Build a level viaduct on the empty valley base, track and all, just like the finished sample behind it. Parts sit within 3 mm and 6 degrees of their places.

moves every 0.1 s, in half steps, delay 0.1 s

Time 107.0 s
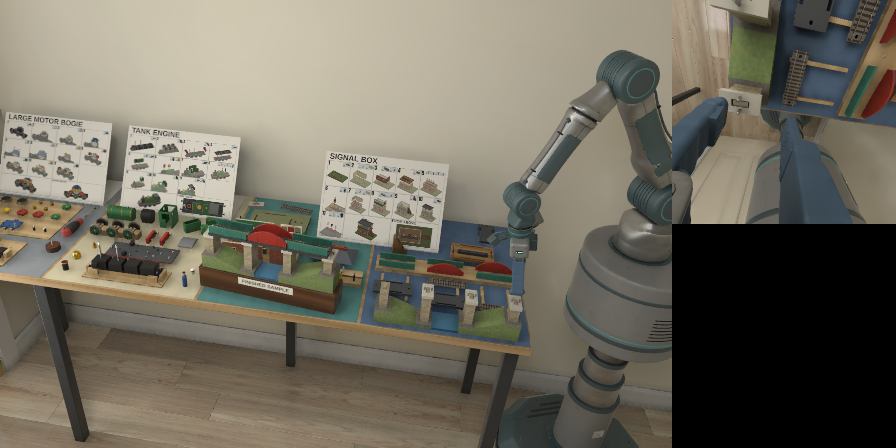C531 R639743583517598502528493596066e678600592

R516520602506538504500
R518520602506538503500
R516520601507538503500
R516520600507538502500
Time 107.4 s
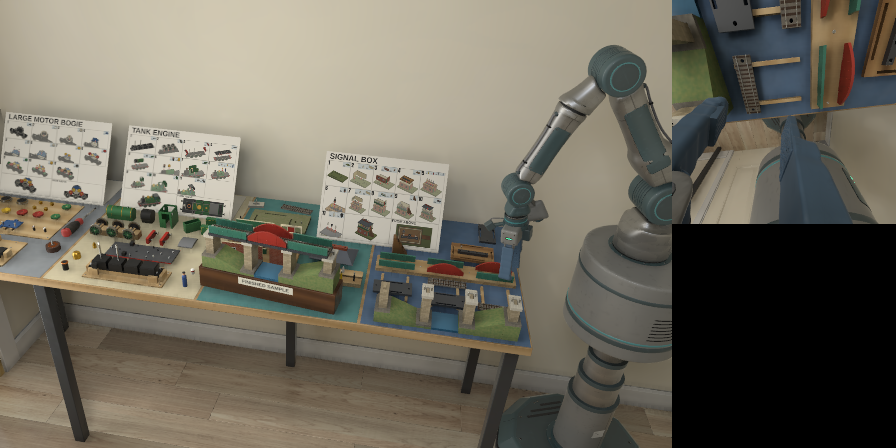C531 R642748605515599500554492584066e677600604

R516520599507538502500
R517520599508538503500
R516520601507538504500
R516520602506538502500
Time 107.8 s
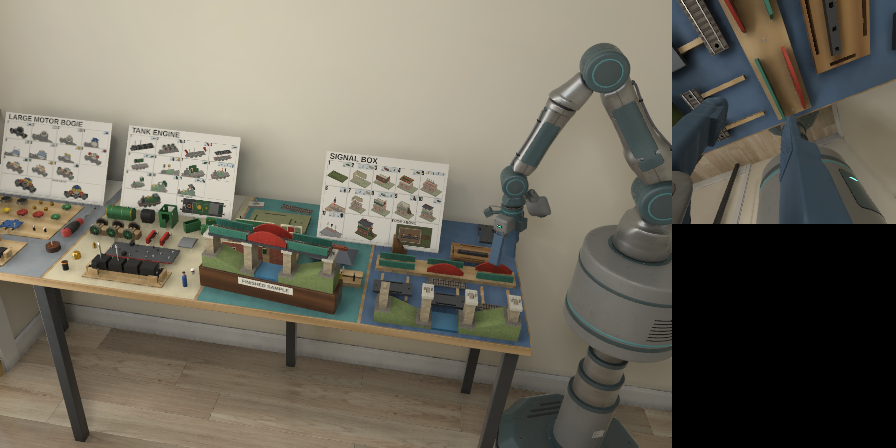C531 R645753626514599499576490565066e675602617

R516520601506538502500
R516520600508538502500
R514520599507538503500
R516520600506538502500
